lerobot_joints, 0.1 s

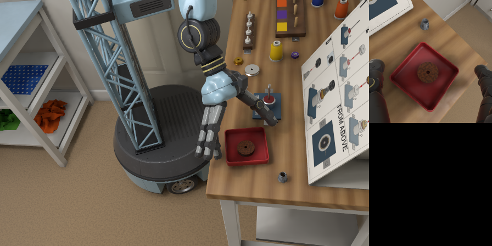R joints 52 39 -29 125 -32 -25 123, 225 -684 65, 16 -64 -75, -93 -35 10, 152, tips 0 -91 176, 30 124 157, 0 89 178, -30 122 160. Torso joints 523. Camera 74 -1185 767, 1 65 -76, 96 -22 -17
{"j1.pos": 51.8, "j2.pos": 38.5, "j3.pos": -29.4, "j4.pos": 124.8, "j5.pos": -31.9, "j6.pos": -25.4, "j7.pos": 122.6, "grip.pos": 100, "thumb_x.pos": 0.0, "thumb_y.pos": -91.2, "thumb_z.pos": 176.4, "index_x.pos": 30.3, "index_y.pos": 124.2, "index_z.pos": 157.0, "middle_x.pos": 0.0, "middle_y.pos": 88.7, "middle_z.pos": 177.9, "ring_x.pos": -30.3, "ring_y.pos": 121.8, "ring_z.pos": 159.7, "t1.pos": 523.5}

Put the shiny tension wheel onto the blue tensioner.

{"j1.pos": 55.0, "j2.pos": 35.5, "j3.pos": -27.1, "j4.pos": 125.7, "j5.pos": -35.3, "j6.pos": -22.7, "j7.pos": 124.9, "grip.pos": 93, "thumb_x.pos": 0.0, "thumb_y.pos": -83.0, "thumb_z.pos": 175.4, "index_x.pos": 30.3, "index_y.pos": 124.5, "index_z.pos": 156.7, "middle_x.pos": 0.0, "middle_y.pos": 79.4, "middle_z.pos": 177.9, "ring_x.pos": -30.3, "ring_y.pos": 124.7, "ring_z.pos": 156.9, "t1.pos": 523.7}
